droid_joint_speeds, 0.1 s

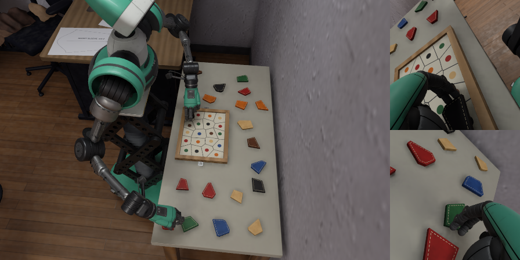R joints -29 17 57 111 63 -78 -48, 227 -534 38, 0 -1 -100, 99 11 0, 59, tips 15 10 124, 24 84 126, 6 84 125, -10 40 66, -21 39 59. L joints 38 48 -73 132 50 -61 -8, 249 15 47, 1 8 -100, -11 99 8, 64, tips 15 -7 124, 24 -86 125, 7 -86 126, -10 -42 58, -22 -41 52. Torso joints 349. Base. Camera 372 -967 1196, -6 60 -79, 100 10 0

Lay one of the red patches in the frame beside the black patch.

[0.01, 0.01, -0.01, -0.01, -0.01, 0.00, 0.00, 0.39, 0.000, 0.000, 0.000, 0.000, 0.000, 0.000, 0.000, 0.000, 0.000, 0.000, 0.000, 0.000, 0.000, 0.000, 0.000, -0.06, -0.03, -0.06, -0.10, -0.12, 0.08, -0.03, 0.48, 0.000, 0.000, 0.000, 0.000, 0.000, 0.000, 0.000, 0.000, 0.000, 0.000, 0.000, 0.000, 0.000, 0.000, 0.000, 0.000, 0.000, 0.000, 0.00]
